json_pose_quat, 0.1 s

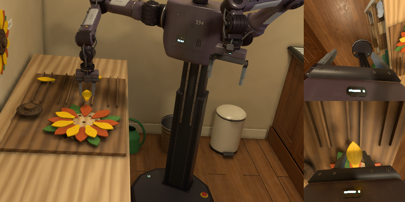R 297 -444 101, 0 0 -100, -49 87 0, 50. L 454 235 422, 0 0 -100, 0 -100 0, 110. Base. Camera 1788 412 980, -84 -29 -46, -37 92 10
{"right": {"position": [0.297, -0.444, 0.101], "rotation": [0.002, 0.254, -0.967, 0.000], "gripper": 0.050}, "left": {"position": [0.454, 0.235, 0.422], "rotation": [0.001, -1.000, 0.000, 0.001], "gripper": 0.110}, "base": [0.000, 0.000, 0.000]}

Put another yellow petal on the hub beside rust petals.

{"right": {"position": [0.330, -0.402, 0.101], "rotation": [-0.001, 0.104, -0.995, 0.000], "gripper": 0.040}}
